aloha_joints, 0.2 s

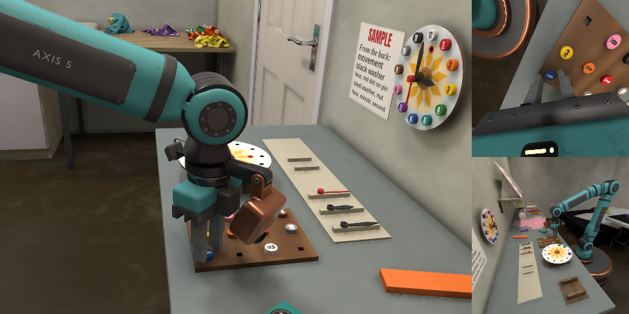R joints 3 -20 132 0 68 48, 427 -21 25, 0 0 -100, 78 63 0, 30. Base. Camera 288 -531 414, 30 86 -41, 95 -31 5
[0.060, -0.351, 2.300, 0.004, 1.189, 0.830, 0.27, 0.000, 0.000, 0.000]

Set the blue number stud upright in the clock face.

[0.060, -0.348, 2.310, 0.004, 1.176, 0.830, 0.27, 0.000, 0.000, 0.000]
